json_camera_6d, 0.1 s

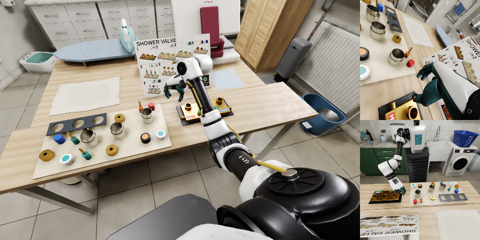R -27 -109 745, -2 63 77, -87 -39 30, 44, tips 15 17 124, 24 76 126, 6 76 125, -10 40 66, -22 40 58. Base. Camera 630, 2 -63 -78
{"arm": {"position": [-0.027, -0.109, 0.745], "rotation": [-0.491, 0.668, -0.559, -0.871, -0.393, 0.295], "gripper": 0.044, "thumb": [0.015, 0.017, 0.124], "index": [0.024, 0.076, 0.126], "middle": [0.006, 0.076, 0.125], "ring": [-0.010, 0.040, 0.066], "little": [-0.022, 0.040, 0.058]}, "base": [0.000, 0.000, 0.000]}

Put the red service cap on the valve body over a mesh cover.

{"arm": {"position": [-0.084, -0.119, 0.751], "rotation": [-0.476, 0.679, -0.559, -0.879, -0.383, 0.283], "gripper": 0.044, "thumb": [0.015, 0.017, 0.124], "index": [0.024, 0.076, 0.126], "middle": [0.006, 0.076, 0.125], "ring": [-0.010, 0.041, 0.066], "little": [-0.022, 0.040, 0.059]}, "base": [0.000, 0.000, 0.000]}
